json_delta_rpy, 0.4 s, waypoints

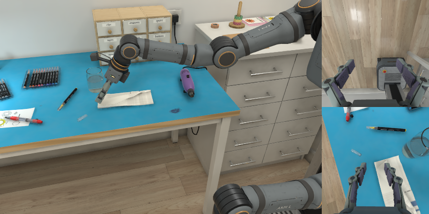R 767 -364 818, 48 -19 -86, -37 -93 0, 50. L 532 217 636, 0 0 -100, 0 -100 0, 106. Camera 773 518 1367, -21 -79 -58, -97 25 1

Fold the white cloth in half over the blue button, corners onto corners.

{"right": {"position": {"x": -2.5, "y": -11.6, "z": -17.0}, "rotation": {"roll": 7.7, "pitch": -1.2, "yaw": -2.3}, "grip": 0.22}, "left": {"position": {"x": 0.1, "y": -0.2, "z": 0.1}, "rotation": {"roll": 0.0, "pitch": -0.1, "yaw": 0.0}}}
